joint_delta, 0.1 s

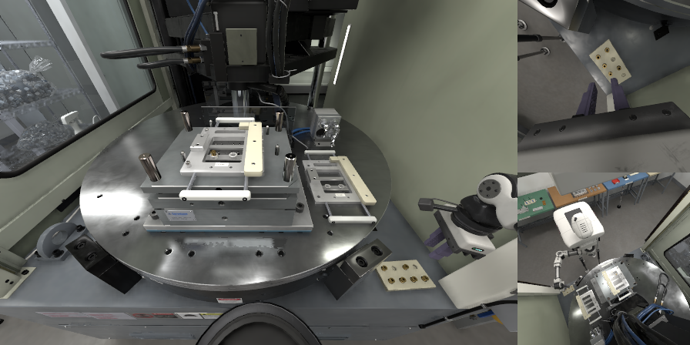R joints 111 95 -83 95 96 -96 -86, 480 -474 226, 1 0 -100, 94 -34 0, 26. Torso joints 685. Base. Head 0 40. Camera 255 0 686, 77 0 -64, 0 -100 0

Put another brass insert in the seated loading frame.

R503466472490459522487500 B500500500
